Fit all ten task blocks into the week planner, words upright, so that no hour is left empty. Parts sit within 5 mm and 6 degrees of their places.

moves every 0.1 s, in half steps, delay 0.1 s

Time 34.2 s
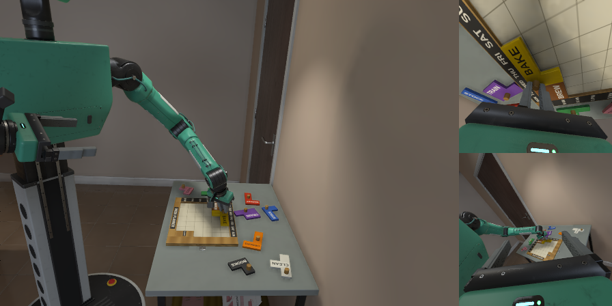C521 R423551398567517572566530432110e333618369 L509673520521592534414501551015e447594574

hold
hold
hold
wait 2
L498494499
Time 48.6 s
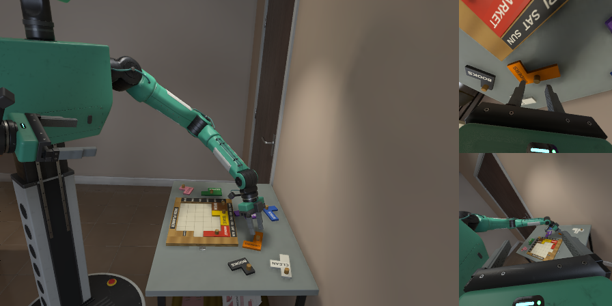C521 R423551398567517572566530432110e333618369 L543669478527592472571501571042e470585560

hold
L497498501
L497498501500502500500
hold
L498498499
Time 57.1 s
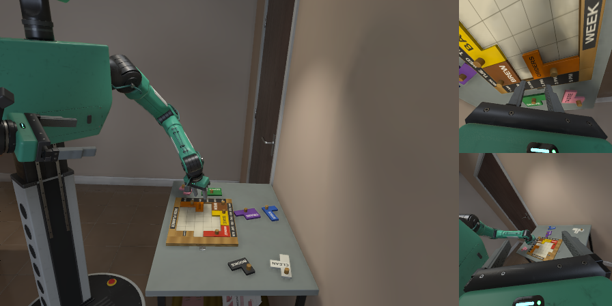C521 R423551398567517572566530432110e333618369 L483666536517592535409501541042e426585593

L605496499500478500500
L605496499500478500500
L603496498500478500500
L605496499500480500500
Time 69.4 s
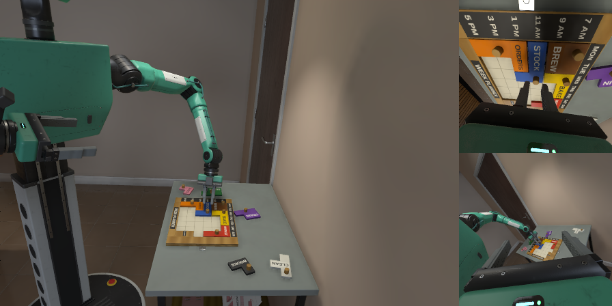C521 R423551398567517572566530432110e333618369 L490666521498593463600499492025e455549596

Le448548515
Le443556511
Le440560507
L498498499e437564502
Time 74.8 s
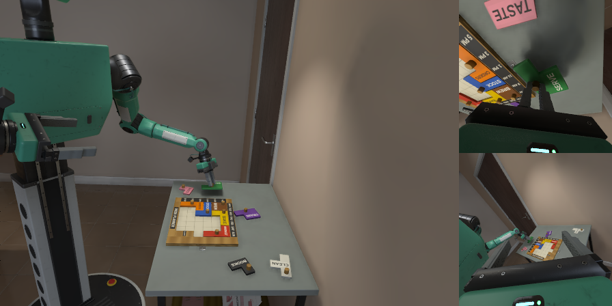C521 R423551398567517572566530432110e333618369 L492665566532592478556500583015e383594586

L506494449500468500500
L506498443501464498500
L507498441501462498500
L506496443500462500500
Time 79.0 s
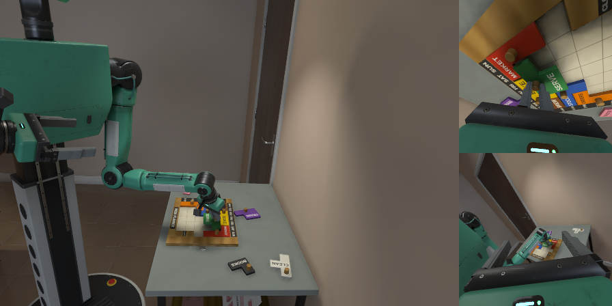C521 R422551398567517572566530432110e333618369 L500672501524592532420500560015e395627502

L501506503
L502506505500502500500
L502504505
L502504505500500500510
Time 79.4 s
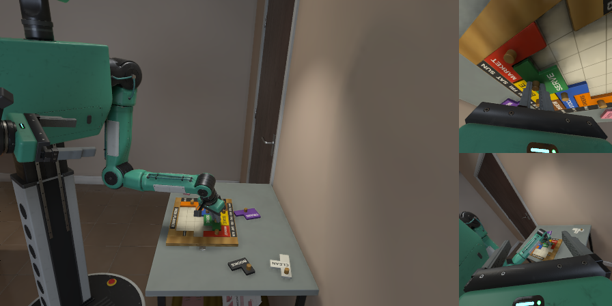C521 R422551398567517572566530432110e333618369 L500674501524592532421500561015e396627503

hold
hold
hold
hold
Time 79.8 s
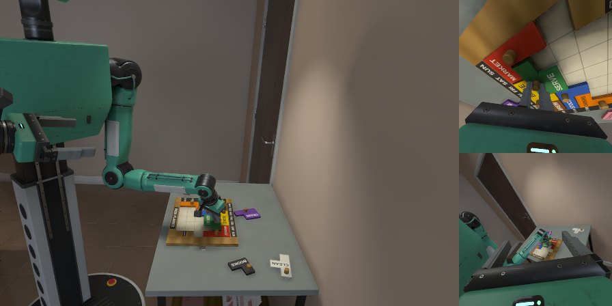C521 R422551398567517572566530432110e333618369 L500674501524592531421500561015e396627503

hold
L499500502
hold
hold
L497488501
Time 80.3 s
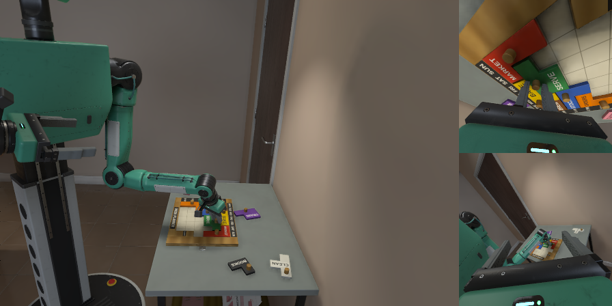C521 R422551398567517572566530432110e333618369 L501674502524592532421500561025e396627503

L499476502
L499466502
L501464503500504500500
L506474507500510500500
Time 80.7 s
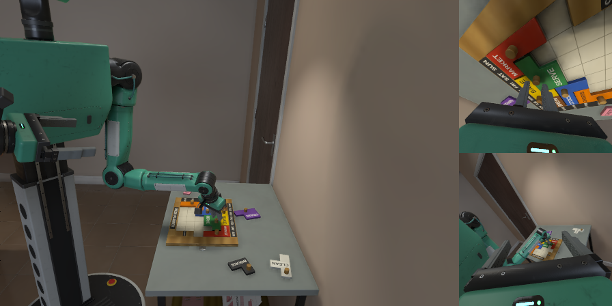C521 R422551398567517572566530432110e333618369 L501670502524592532421500561025e396627502

L514486514500516500517
L522494521498526499500
L527496525498534499500
L529498526500536500500
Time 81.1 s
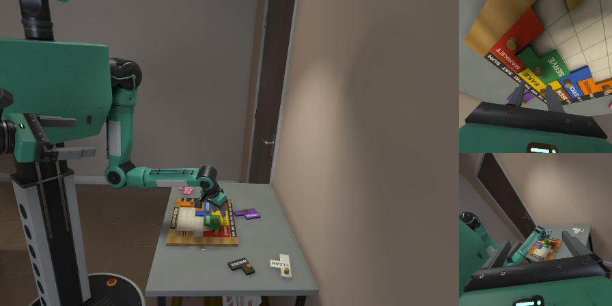C521 R422551398567517572566530432110e333618369 L504667504528592528429500570042e398628507

L529498526500538500500
L529498526500538500500e522498566
L531496526498540499500
L529498526497540501500
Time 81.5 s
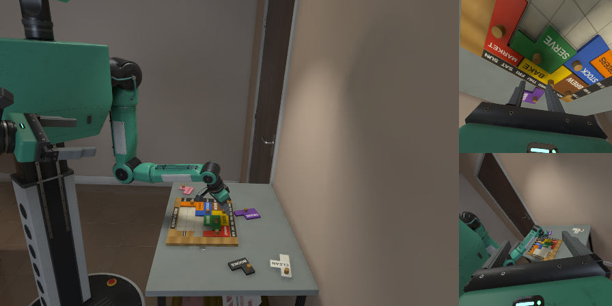C521 R422551398567517572566530432110e333618369 L510666509534592520450500587042e401628520

L529496526499538502500
L529496526500538500500
L529498526500538500500
L528498528500538500500
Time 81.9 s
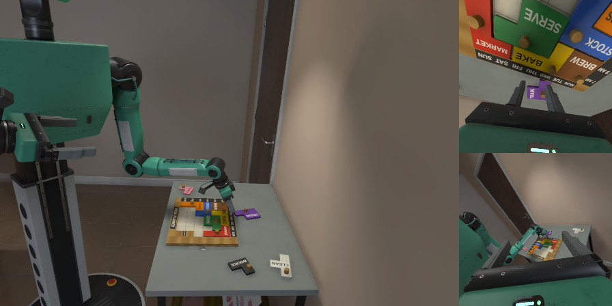C521 R423551398567517572566530432110e333618369 L517666514538592509477500597042e406626533

L529496526500538500500
L527496525498540499500
L525496524497540501500
L526496527500538500500
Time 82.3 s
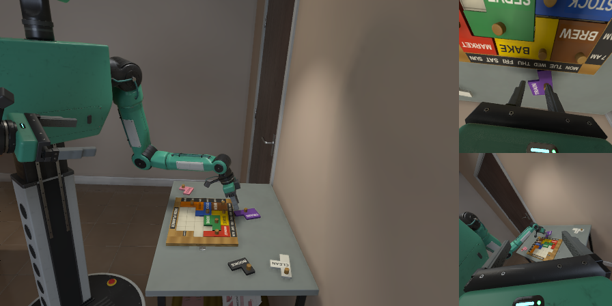C521 R423551398567517572566530432110e333618369 L523666520538592498506500600042e412622546

L526498527500538500500
L525500524500538500500
L523502524500536500500
L518510520500528500500
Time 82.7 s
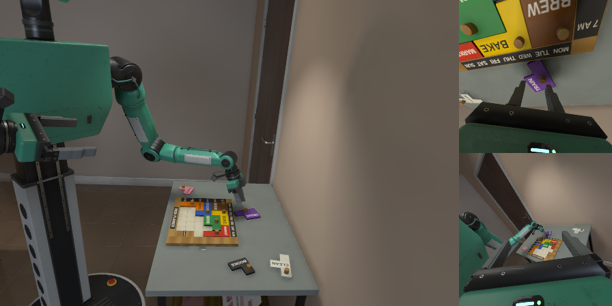C521 R423551398567517572566530432110e333618369 L529666525535593487534500594042e419617557

L513518516500520500500
L506518507500512500500
L499512502500506500500
L497506501
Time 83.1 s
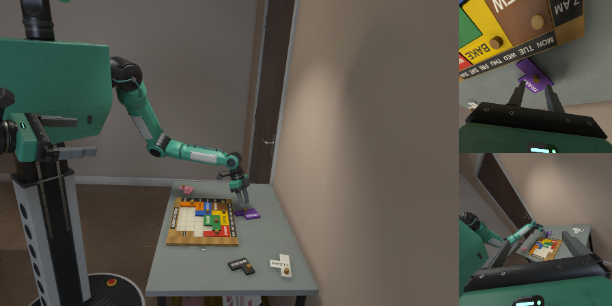C521 R423551398567517572566530432110e333618369 L533669528533593481549501587042e424614561

L497500501
L498498499
hold
hold
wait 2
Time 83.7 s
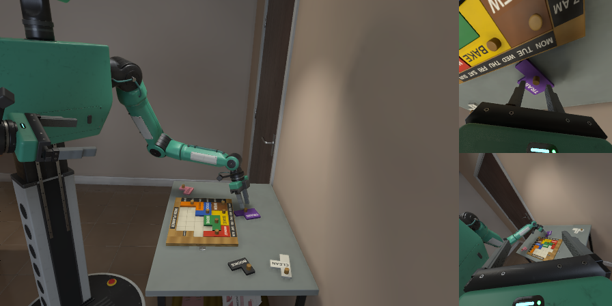C521 R423551398567517572566530432110e333618369 L533670529532593481549500587042e424614561

hold
L496496499
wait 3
L500502500
L501508498
L503516497
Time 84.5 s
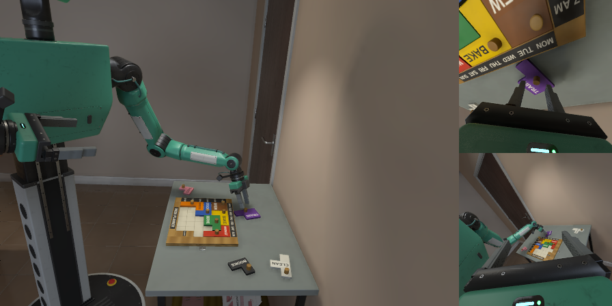C521 R423551398567517572566530432110e333618369 L533670528532593481549500587042e424614561

L505520498
L505518498
L503512497
hold
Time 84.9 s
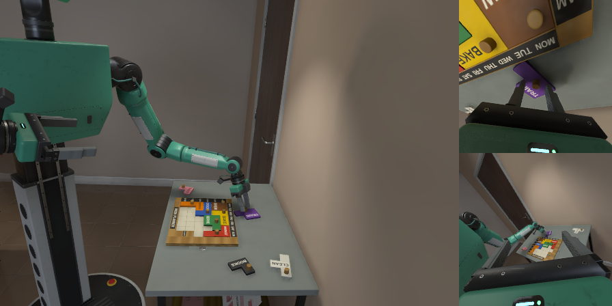C521 R423551398567517572566530432110e333618369 L534674528532593481550500587042e426614559

hold
L498496499500500500460
L497498501500500500460
L497498501500500500468
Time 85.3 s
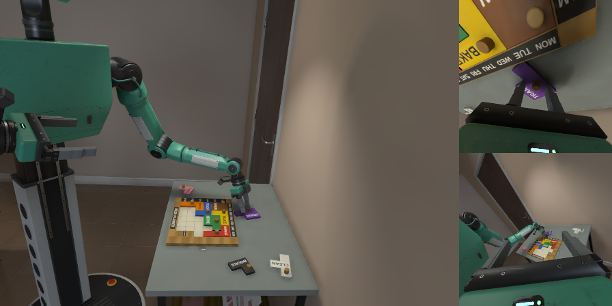C521 R423551398567517572566530432110e333618369 L534675528532593481549501587032e426614559

hold
L498498499
Le508488518
Le515474540
L497498501e522464551
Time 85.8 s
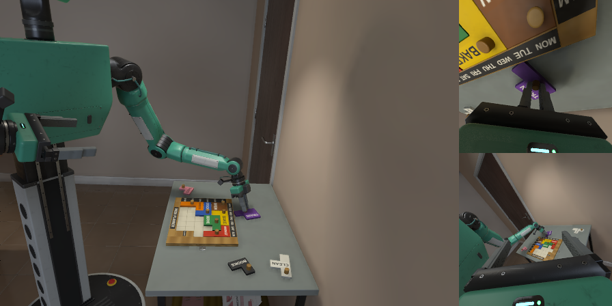C521 R423551398567517572566530432110e333618369 L534675528532593481549500587015e426613560

Le524460550
L496496500e526458546
L496484500e520464537
L496468500e511474528
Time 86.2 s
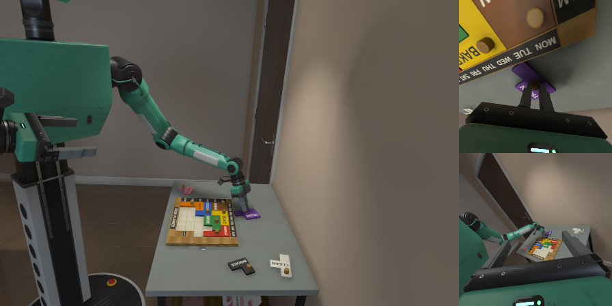C521 R423551398567517572566530432110e333618369 L535675528533593481549500587015e431605570

L494448500500500500500
L490442498500496500500
L478456496500488500500
L464476493500482500500
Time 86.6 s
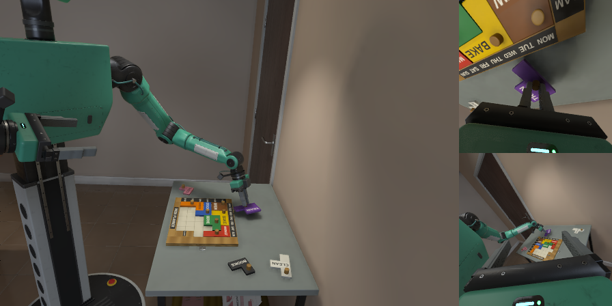C521 R423551398567517572566530432110e333618369 L534667528533593482548500588015e432601576

L446490490500474500500
L433496490500466500500
L425498489500462500500
L426496487501462498500
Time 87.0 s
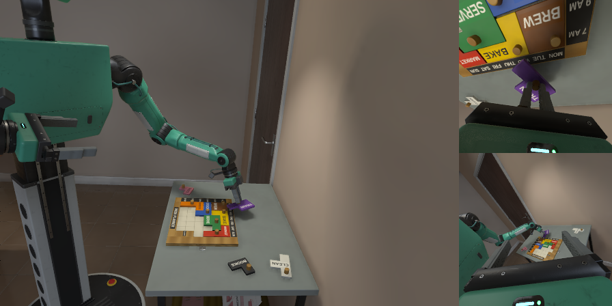C521 R423551398567517572566530432110e333618369 L523664526535593488531500595015e422604576

L424498487500462500500
L424498487500462500500
L426498487500462500500
L423498488500462500500
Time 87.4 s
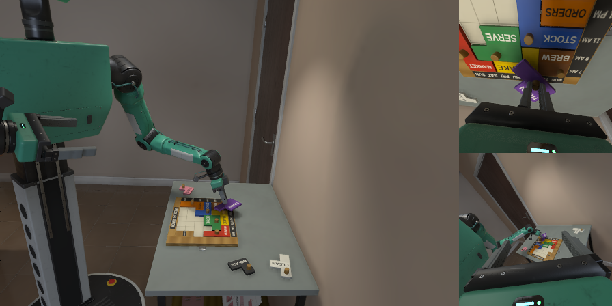C521 R423551398567517572566530432110e333618369 L508664523537593498504500600015e406610570

L423498488500462500500
L421498488500462500500
L423498488500462500500
L423500488500462500500
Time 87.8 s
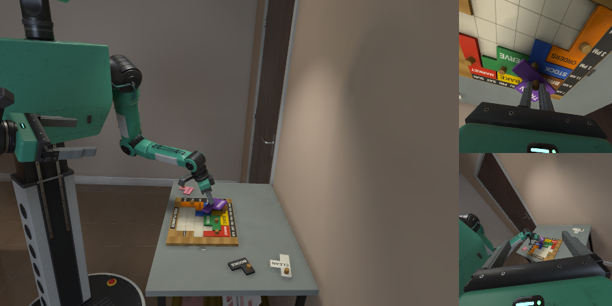C521 R423551398567517572566530432110e333618369 L492664521537593509475501597015e390615561

L423500488501462498500
L423498488500462500500
L425498489500462500500
L431500489500466500500
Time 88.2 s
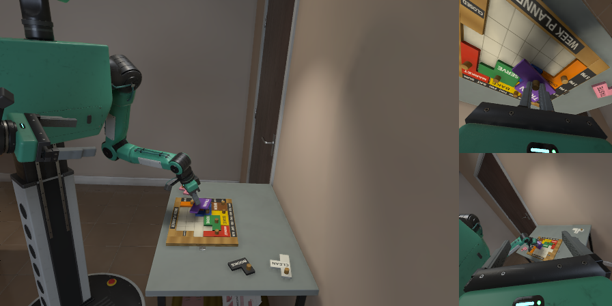C521 R423551398567517572566530432110e333618369 L475664518533592519449501586015e373617549

L443504492500472500500
L460508494500480500500
L477518498500488500500
L491524501
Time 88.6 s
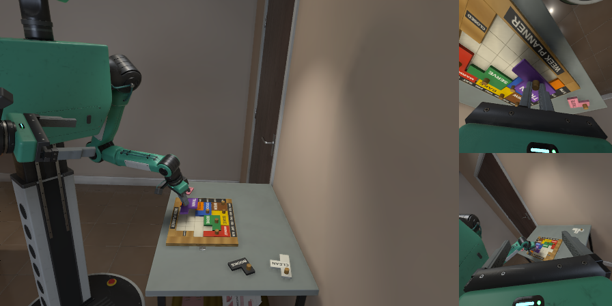C521 R422551398567517572566530432110e333618369 L463665516529592525432501573015e362616539

L497522501
L498514499
hold
hold
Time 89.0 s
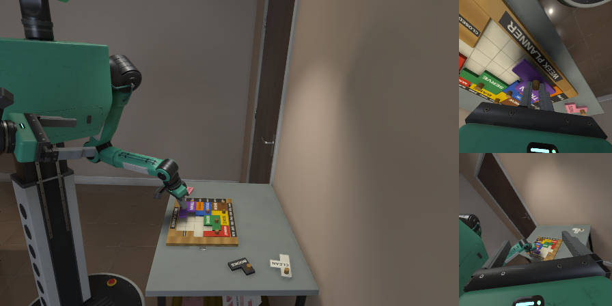C521 R423551398567517572566530432110e333618369 L462670516528592526431501572015e361616538

L499498502
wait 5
L499500502
hold
hold
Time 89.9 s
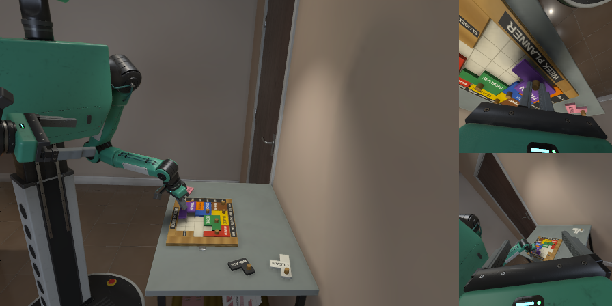C521 R422551398567517572566530432110e333618369 L462670516528592526431501572015e361616538

hold
L499498502
L499494502499500502500e508502507
L499494504495500507500
L499496504492500510500
L499502504493500508500
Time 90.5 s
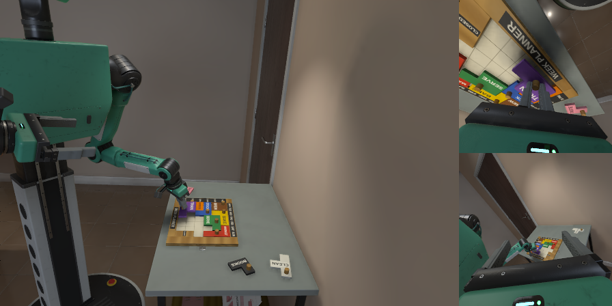C521 R422551398567517572566530432110e333618369 L462669517525594524431500572015e362616539

L499506502495500507500
L497508501
L497508501
L497508501
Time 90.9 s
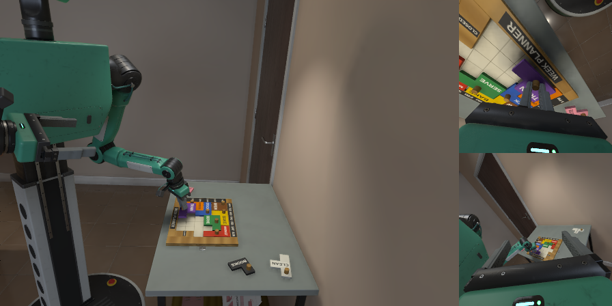C521 R422551398567517572566530432110e333618369 L462671517521595521431500572015e364617539

L497508501
L497508501
L499508502
L499506504
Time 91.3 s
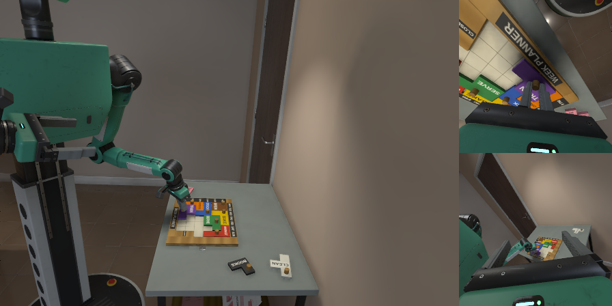C521 R422551398567517572566530432110e333618369 L462673517521595521431500572015e363617539

L497504503
L494506504
L497506503
L499504504
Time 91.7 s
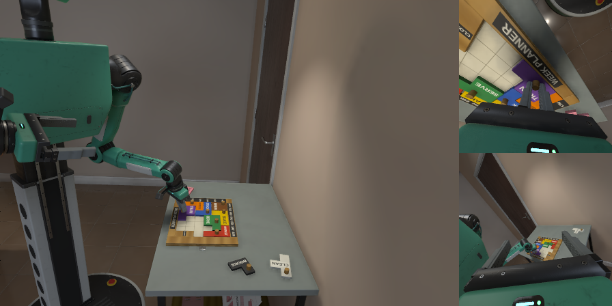C521 R422551398567517572566530432110e333618369 L462674517521595521431500572015e363616539

hold
hold
L499498502500500500500
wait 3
L499500502500500500510
hold
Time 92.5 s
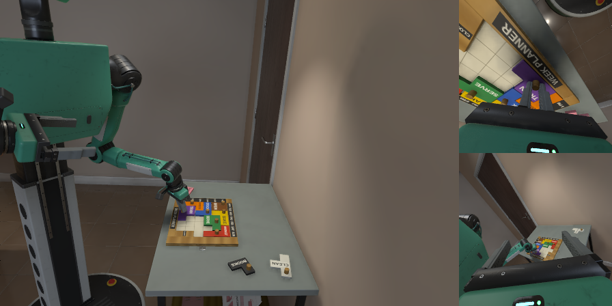C521 R422551398567517572566530432110e333618369 L462674517521596521431500572019e363616539

hold
hold
L497496501
L497486501
L499476504
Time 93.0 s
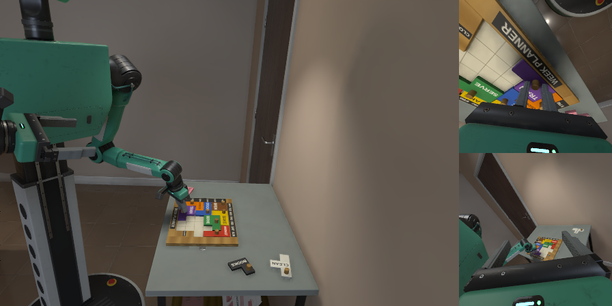C521 R422551398567517572566530432110e333618369 L461674517521596521431500572025e363616539

L498466506
L496466516500504500500
L493478536500510500500
L488490560500516500517
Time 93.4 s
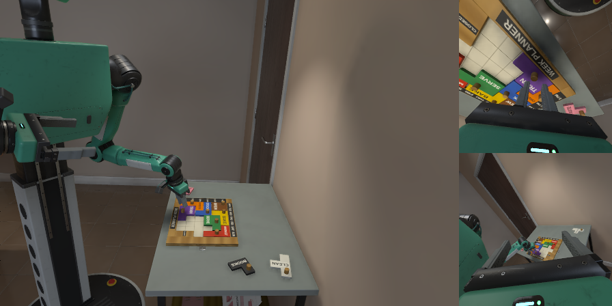C521 R422551398567517572566530432110e333618369 L461667519522596520432500574025e362616541

L484496584501522498500
L481496602501526498500e471436600
L480496610501528498500e473422607
L480496612501530498500
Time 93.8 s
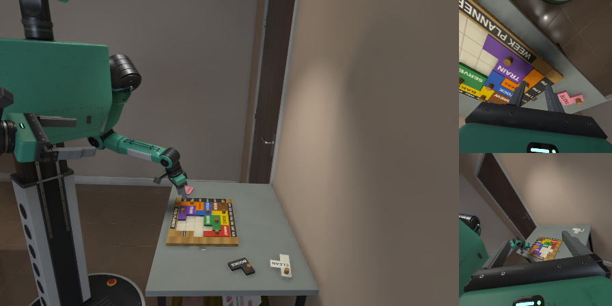C521 R422551398567517572566530432110e333618369 L458667537525595517445500584042e357606557

L480496612501530498500
L480498612501530498500
L480498610499528497500e476420557
L481504597499526497500e470454517
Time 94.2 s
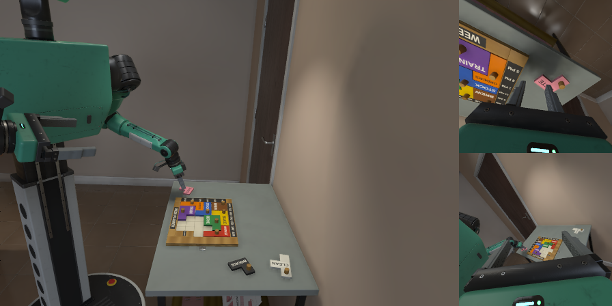C521 R422551398567517572566530432110e333618369 L454666561530595511465500594042e353587578

L483514579501520498500e472486490
L488520555501514498500e480506480
L493518530501508498500e489516477
L496512511e494516481
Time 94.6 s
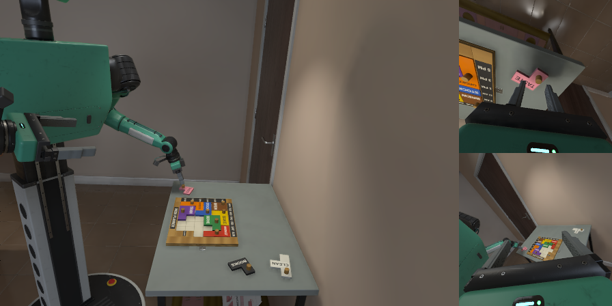C521 R422551398567517572566530432110e333618369 L451669576532595506478501598042e348582578

Le497508490
hold
L500500500
hold
hold
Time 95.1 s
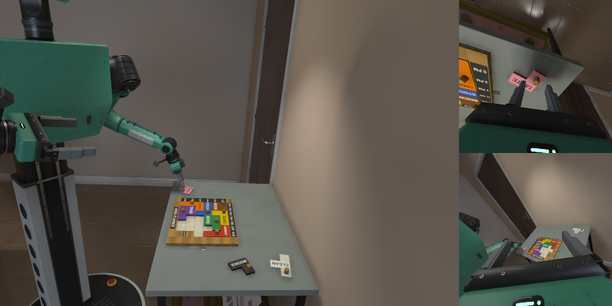C521 R422551398567517572566530432110e333618369 L451670577532594506479501598042e347583576

hold
L498500499
L500506500
L503512503500502500500
L505520504
L507524503
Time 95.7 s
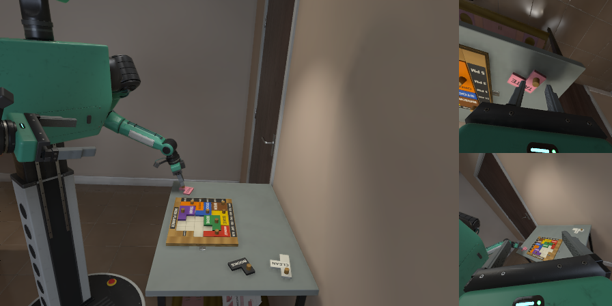C521 R422551398567517572566530432110e333618369 L452672577532595506480501598042e348584576

L506520502502500501500
L502510501502500501460
L500504500500500500460
L497500501500500500460
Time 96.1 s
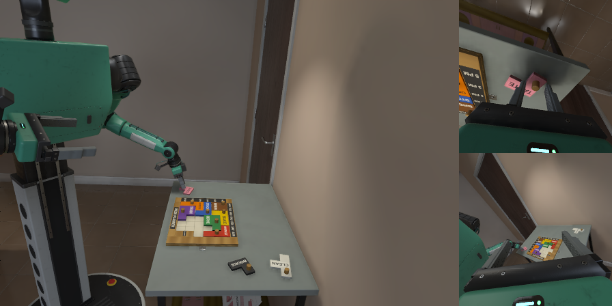C521 R423551398567517572566530432110e333618369 L453676577532595507480500598029e350587576

hold
hold
hold
L500494500
L500484500
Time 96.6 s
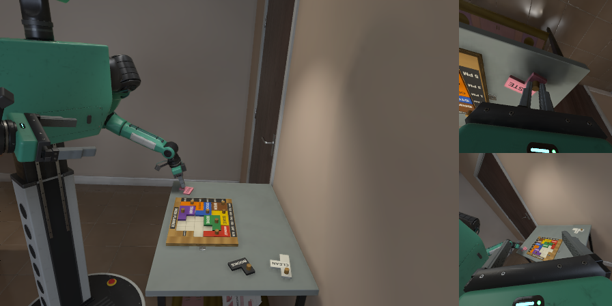C521 R422551398567517572566530432110e333618369 L453676578532595507480500598015e350587576

L498468499
L499450497
L503446486500498500500
L508460467500496500500
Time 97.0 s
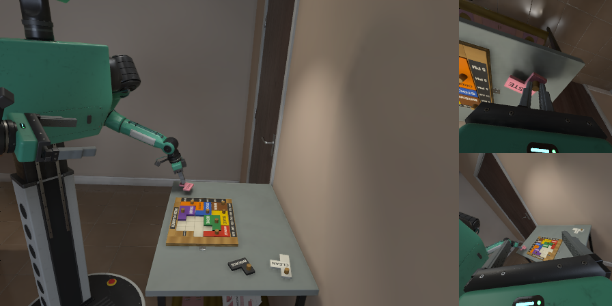C521 R422551398567517572566530432110e333618369 L453668577532595507480500598015e348584577

L515480444500494500500
L522492419499490497500
L526498401499488497500
L529500393500488500500
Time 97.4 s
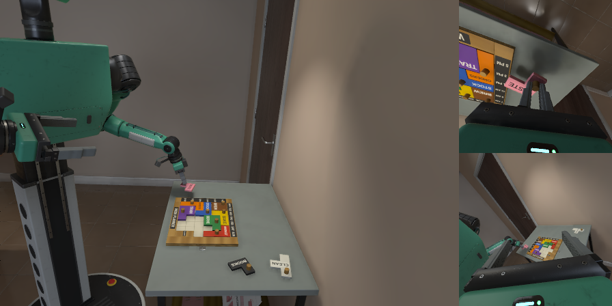C521 R422551398567517572566530432110e333618369 L456665563532594508474500596015e349589572

L530498392500488500500
L530498392500488500500
L528498391500488500500
L529498389498488499500
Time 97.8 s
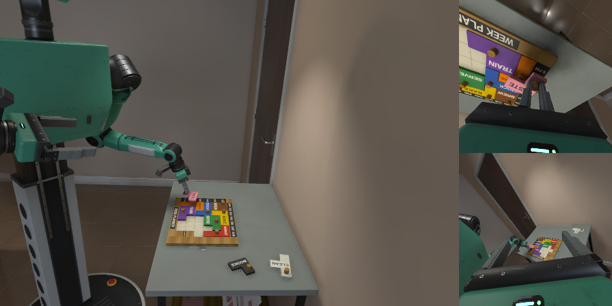C521 R423551398567517572566530432110e333618369 L463665540531594512465500594015e354605557

L530498392498488499500
L528500395500488500500
L525500405500488500500
L520502424498490499500
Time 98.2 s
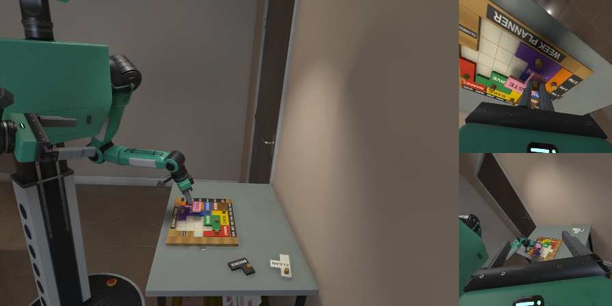C521 R423551398567517572566530432110e333618369 L469665517530594514457500590015e363617539

L513508447498494499500
L506518472
L502524490
L498522499
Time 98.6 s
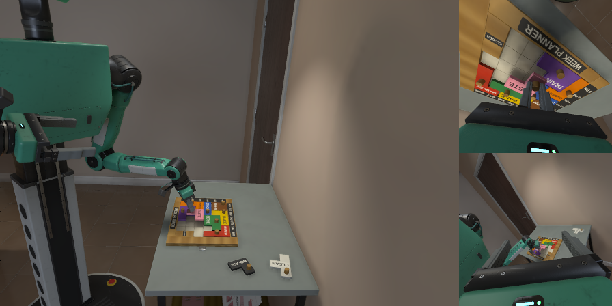C521 R422551398567517572566530432110e333618369 L472668507529594515453500588015e367621528

L497514501
hold
L499500502
hold
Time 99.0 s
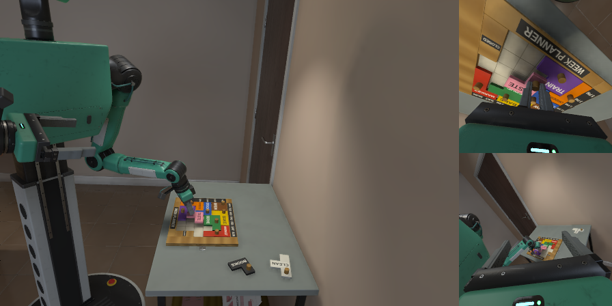C521 R422551398567517572566530432110e333618369 L472670507529594515453501588015e367621528

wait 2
L499500502
L499504502502498501500
L499506502
L499508502
L499508502
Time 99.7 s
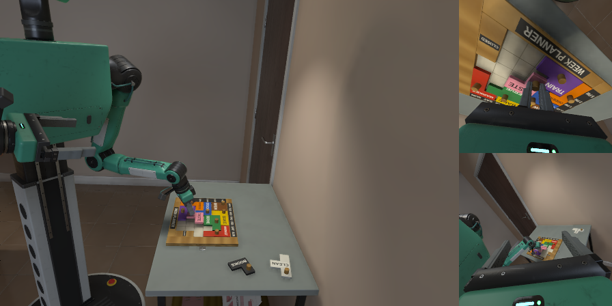C521 R422551398567517572566530432110e333618369 L472671508529594516452500588015e367621528

L499508502
L499508504
L499506504
L500506504
